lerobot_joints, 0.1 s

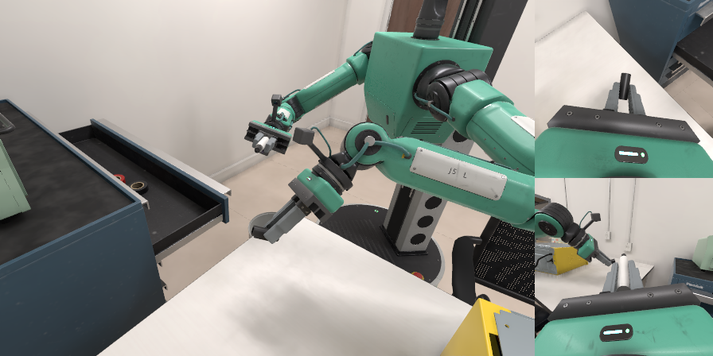R joints 58 -3 -73 83 -59 -2 -81, 567 337 923, 25 94 22, 92 -30 25, 17. L joints -18 79 24 118 46 -63 25, 565 573 876, 73 26 -63, 6 -94 -33, 17. Torso joints 456. Camera 615 941 1218, -9 -84 -53, -100 8 4
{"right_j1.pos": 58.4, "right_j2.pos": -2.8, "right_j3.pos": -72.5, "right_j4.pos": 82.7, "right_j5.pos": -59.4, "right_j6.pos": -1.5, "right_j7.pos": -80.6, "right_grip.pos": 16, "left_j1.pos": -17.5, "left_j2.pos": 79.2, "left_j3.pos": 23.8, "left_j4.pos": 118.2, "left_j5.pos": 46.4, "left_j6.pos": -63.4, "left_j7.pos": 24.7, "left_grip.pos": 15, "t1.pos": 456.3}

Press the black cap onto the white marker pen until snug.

{"right_j1.pos": 58.4, "right_j2.pos": -2.8, "right_j3.pos": -72.6, "right_j4.pos": 82.7, "right_j5.pos": -59.4, "right_j6.pos": -1.6, "right_j7.pos": -80.6, "right_grip.pos": 0, "left_j1.pos": -19.3, "left_j2.pos": 76.1, "left_j3.pos": 26.5, "left_j4.pos": 119.0, "left_j5.pos": 44.9, "left_j6.pos": -58.7, "left_j7.pos": 15.0, "left_grip.pos": 0, "t1.pos": 456.3}
